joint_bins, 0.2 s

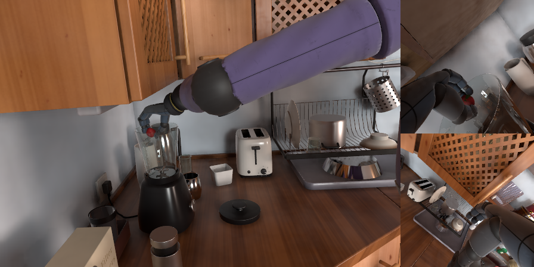R joints 107 10 -73 102 -108 107 -94, 414 13 571, 0 0 -100, 100 0 0, 83, tips 17 -11 104, 26 92 107, 7 92 107. L joints 6 71 -7 79 11 -62 79, 416 764 306, 14 39 -91, -34 -85 -41, 21, tips 17 -23 105, 26 -59 107, 7 -59 107. Torso joints 612. Camera -419 544 512, 96 9 -26, 7 -99 -8

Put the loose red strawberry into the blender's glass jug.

128 128 128 128 128 128 128 255 128 128 128 128 128 128 128 128 128 137 122 124 118 136 129 118 18 128 128 128 128 128 128 128 128 128 128
